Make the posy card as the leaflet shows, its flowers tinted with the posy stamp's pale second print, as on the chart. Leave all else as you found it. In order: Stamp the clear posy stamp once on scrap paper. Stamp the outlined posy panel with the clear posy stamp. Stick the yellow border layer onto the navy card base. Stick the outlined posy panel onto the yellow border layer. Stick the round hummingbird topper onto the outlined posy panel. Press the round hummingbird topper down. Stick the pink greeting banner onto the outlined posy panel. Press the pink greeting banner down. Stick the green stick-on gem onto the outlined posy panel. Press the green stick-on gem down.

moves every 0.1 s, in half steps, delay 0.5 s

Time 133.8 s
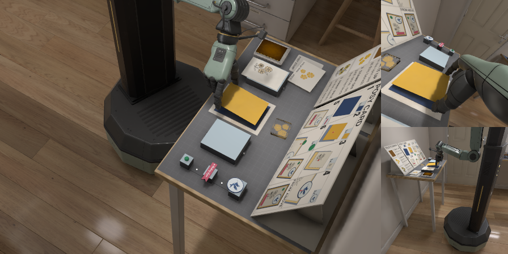C557 R528803480515598486446496416064t520500649i519610650m508554576r487551567e474763578

R502512500
R502514500
R500512500
R500510500
R500506500t499510501i501490501
hold
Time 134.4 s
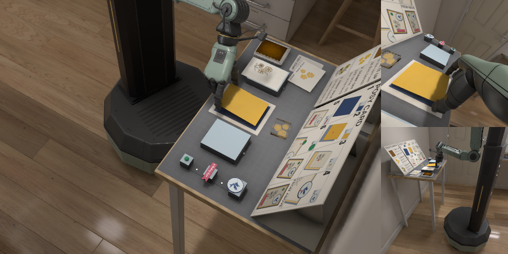C557 R528806481515598487447496416064t520500649i519610650m508554576r487551567e473763578

hold
R500500500500502502500t500505500i500495500
Rt501500500i499500500
R500500500500500500500t501500500
Rt501499500i500501500
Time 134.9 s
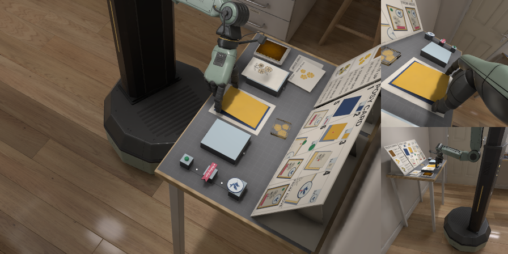C557 R528809481515598487447497415064t520500649i519610650m508554576r487551567e473763578

R500500500
Rt500499500i501501500
Rt500495500i500505500m500500501r500500501
Rt500494500i500507500m500499506r500498506
Rm500500507r500497508
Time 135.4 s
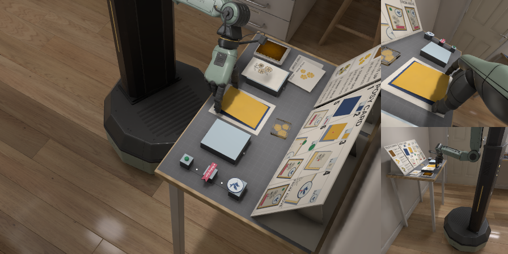C557 R528809481514598486446496416066t519498649i519612650m508554576r487551567e473763578

Rt500499500m500500507r500497508
R500494500t500501500m500500506r500499506
R500482500m500499505r500500504
R500480500m500499504
Rm500499503
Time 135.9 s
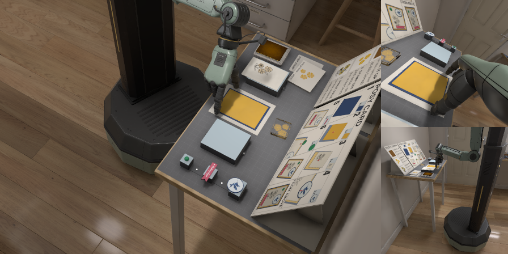C557 R528809481514598487446496416074t519493649i519618650m508554578r487551569e473763578

Rr500500501
hold
hold
R506500496502500500500t500504500i500496500
R511500491502500502500t500507500i500493500
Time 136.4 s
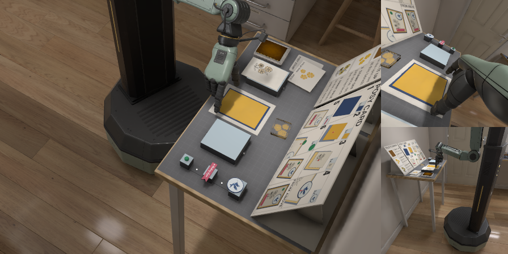C557 R528806481514598486446496416074t519493649i519620650m508553588r487548579e474763578

R517500487504500504500t500510500i500490500
R519500485t500510500i500490500
R521500485504500502500t500511500i500490500
R523500484504498504500t500511500i500490500
R523498484t500501500i500499500
R521500485502500502500t500503500i500496500m500500499r500500499
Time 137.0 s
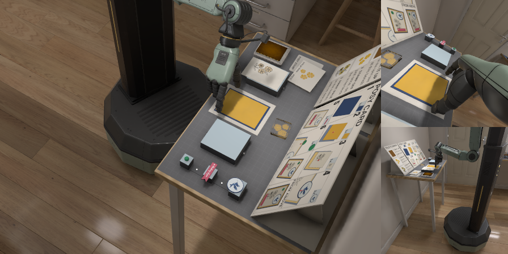C557 R530806480514598487446497416068t520497649i519615650m508552590r487548580e475763576

R515502487504500502500t500499500i500499500m499500500r500501500
R511506489504500504500t500504500i500496500m500500501r500500501
R508508493504500502500t500505500i500496500m500500501r500500501
R504510498504500502500
R500512500t500503500i500496500m500500499r500500499
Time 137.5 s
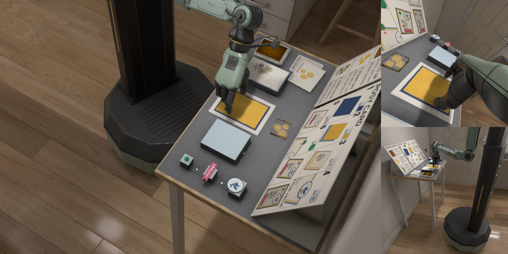C557 R536806475511599491447498415047t520511649i519602650m508552590r487548580e482764569

R500512500t499500500i500499500
R500510500t500501500
R500506500i500501500
R500506500
hold
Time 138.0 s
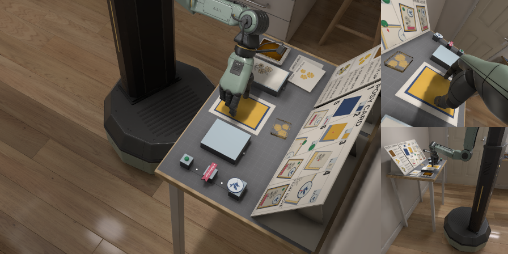C557 R538808474508600495447500415039t520516649i520596650m508552590r487548580e486763565

Ri500501500
hold
R500502500t500499500i500503500
R498480500498500500500t500495500i500508500
R500454504496500498500t500490500i500512500
R508440526496500496500t500489500i500511500
R513442549t500489500i500509500
R521464573498500498500t500490500i500508500m500500501
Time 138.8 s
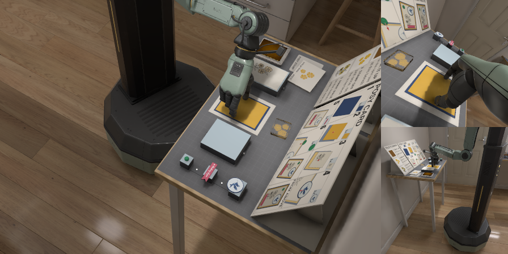C557 R538809474509600495447500415038t519516649i520595650m508552589r487548579e486763565

R528490588496500496500t500491500i500508500
R530504594i500505500
R528506590498500498500
R523504579498500496500
R520504567
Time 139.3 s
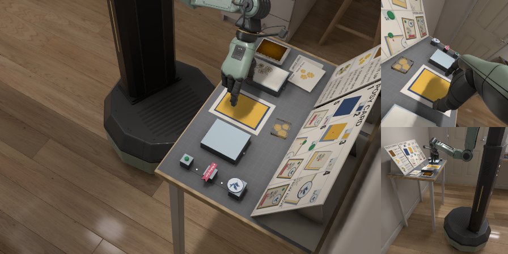C557 R540797481511599492447498415060t519503649i519611650m508552589r487548579e484764567

R515502551500500496500
R510502535
R505502518500498498500
R502502506
hold
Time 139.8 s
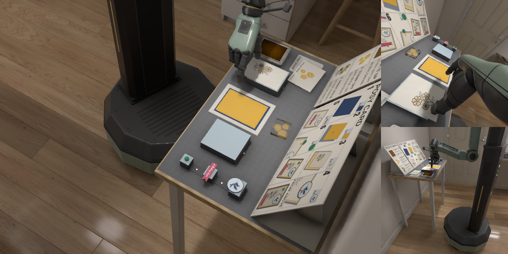C557 R547797504513598487446496416070t519495649i519617650m508552590r487548579e476764572

hold
R500518500
R500536500
R500538500
R500530500
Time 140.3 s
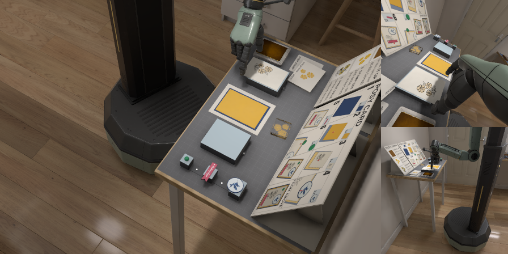C557 R549797511515598486447496415070t519495649i519617650m508552590r487548579e474763573

R500518500
hold
hold
hold
Rt500503500i500497500
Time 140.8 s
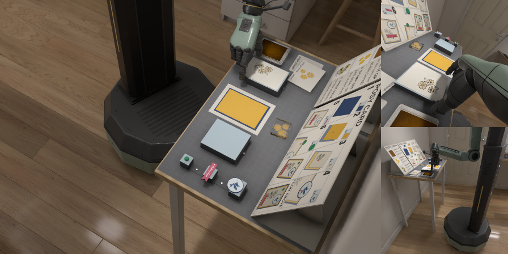C557 R549804511515598486447496415070t519495649i519617650m508552590r487548579e473763573

Rt500506500i500494500
Rt500509500i500491500
Rt500510500i500490500
Rt500511500i500490500
Rt500499500i500499500m500500499
Rt500503500i500496500m500500497r500500498
Rt500507501i501493501m500499496r500500496
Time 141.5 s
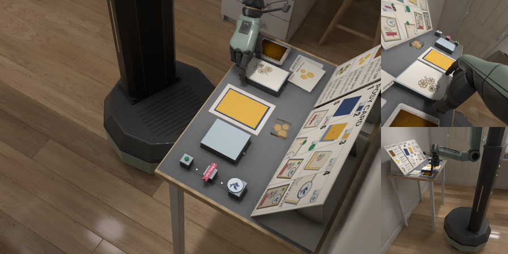C557 R549806511515598486447496415063t519500649i519612650m508552590r487548579e472763573

Rm500500496
Rt500510500i501491500m500500496r500500496
Rm500500496r500500497
Rm500500496r500500497
Rm500500496r500501497
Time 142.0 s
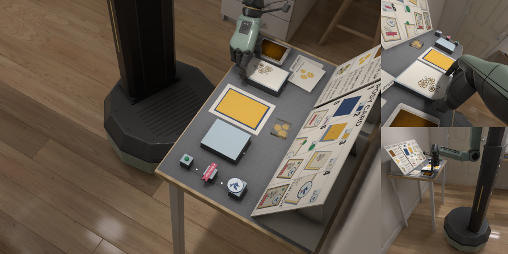C557 R549806511515598486447496415057t519504649i519607650m508552589r487548579e472763573

R500498500
R500496500m500500496r500501497
R500488500
R500478500m500501497r500501498
R493472492
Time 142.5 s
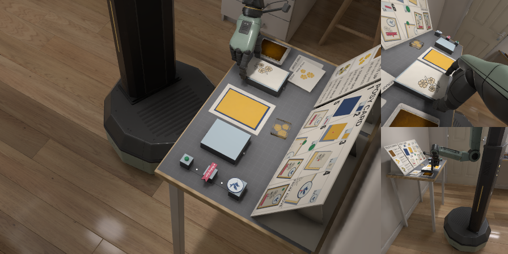C557 R549806511515598486447496415055t519506649i520606650m508552581r487549572e472763573

R484472477t501509501m500501499r500502499
R473480458
R462490442
R456498435
R451500431
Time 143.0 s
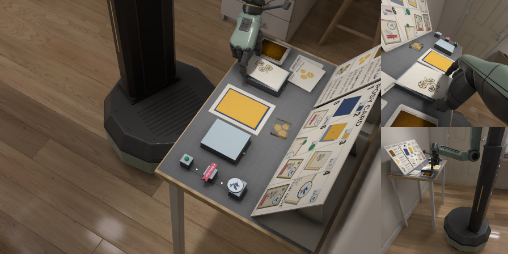C557 R549802511515598486447496415055t519506649i520606650m508553576r487550569e473763573

R453502431
R458502437
R465510448
R473522462
R482528473
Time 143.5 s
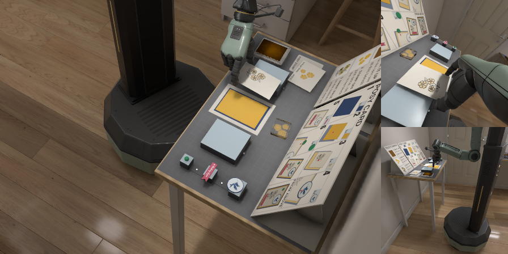C557 R540799496515598487447497415055t520505649i520606650m508554576r487552568e472763575

R487528483498502500500
R491520491
hold
R500502500
hold
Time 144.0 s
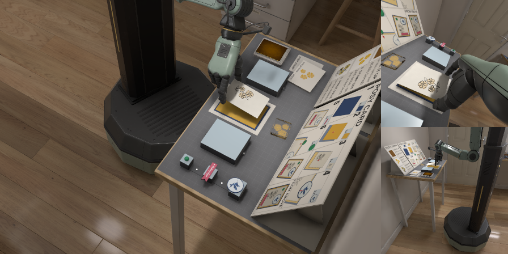C557 R531802482515598487447497415055t520506649i520606650m508554576r487552568e474763577

hold
R500506500
R500512502
R500514502
R500512502t501509499i500492500r500500499
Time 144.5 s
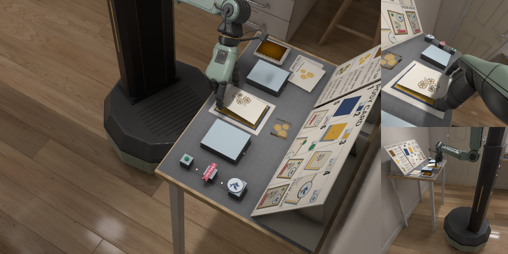C557 R529805480515598486446497416055t520506649i520606650m508554576r487552568e474763577

R500510500
R500506500500498498500
R500504500
R500500500500500500500
hold
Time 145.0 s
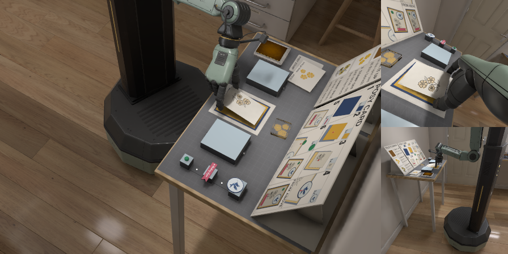C557 R529807480515598486446496416052t520507649i520604650m508554576r487552568e474763577

hold
Rt499509501i500493501
Rt499505501i500497501m500500501
Rt499498502i500505502m500500504r500499502
Rt500491501i500516500m500498508r500498506
